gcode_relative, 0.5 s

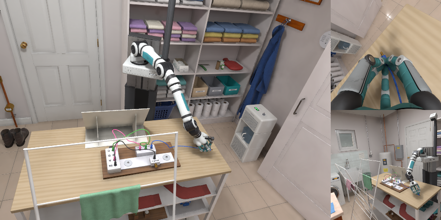R 552 619 50, -12 62 -78, 16 -76 -63, 9, tips 0 -11 145, 11 -4 145, 9 9 146, -9 9 146, -11 -4 145. Base. Camera 1684 361 1096, -82 -5 -57, -14 98 12

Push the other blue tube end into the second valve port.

G91 G1 X-1.2 Y1.8 Z25.6 A0.0 B0.0 C0.0 S0.0
